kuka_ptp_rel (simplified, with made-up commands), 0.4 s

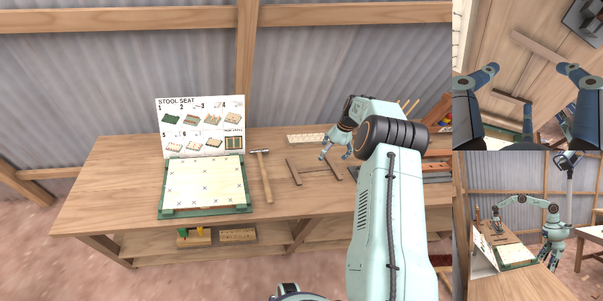R joints 28 64 48 3 63 152, 598 -318 892, 0 0 -100, -100 1 0, 104, tips 0 -60 147, 52 30 147, -52 30 147. Torso joints 313. Base. Head -5 48. Camera 46 204 1563, 67 -6 -74, -9 -100 0

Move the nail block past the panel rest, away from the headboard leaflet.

PTP_REL {A1 0.04, A2 -0.80, A3 1.34, A4 0.05, A5 -0.68, A6 -0.08}
GRIP(104.7)
SET_base({forward 108.0, left 0.9, turn_left 0.09})
